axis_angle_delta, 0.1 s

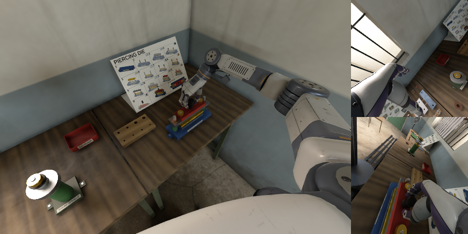R 574 -271 998, 1 0 -100, -11 99 0, 32, tips 15 23 124, 24 70 125, 7 70 125, -10 40 66, -22 39 60. L 358 515 1380, 0 0 -100, -100 0 0, 96, tips 15 12 123, 21 -106 124, 4 -106 125, -13 -107 122, -28 -104 102. Base. Head -20 51. Camera 122 -27 1517, 60 -22 -77, -35 -94 0

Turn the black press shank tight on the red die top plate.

right position: 0.0 0.0 0.0; rotation: -0.01 0.00 1.00 20.3; thumb: 0.0 0.0 0.0; index: 0.0 0.0 0.0; middle: -0.1 0.1 -0.1; ring: 0.0 0.0 0.0; little: 0.0 0.0 -0.1
left position: 0.0 0.0 0.0; rotation: -0.89 -0.45 0.05 0.1
base: 0.0 0.0 0.0
